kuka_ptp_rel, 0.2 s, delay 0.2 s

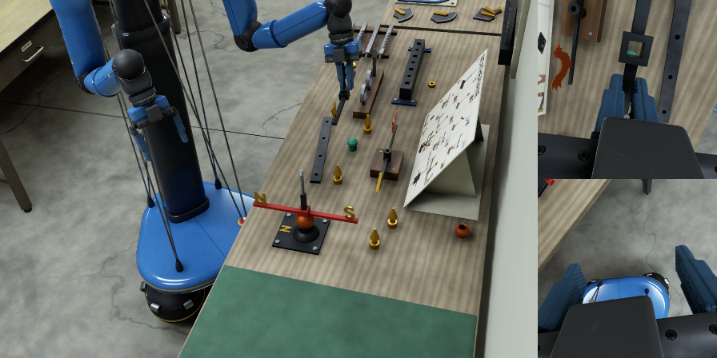R joints -7 -13 139 0 -101 7, 405 -172 244, 42 6 -91, 3 -100 -5, 94. L joints 31 3 119 15 -110 -74, 442 371 219, 30 -11 -95, -73 -66 -16, 12. Torso joints 747. Base. Camera 1649 -531 1214, -67 34 -66, 53 85 -9

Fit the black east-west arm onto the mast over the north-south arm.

L: PTP_REL {A1 -6.30, A2 4.05, A3 -3.11, A4 -0.68, A5 -1.05, A6 6.18}
L: GRIP(0.0)
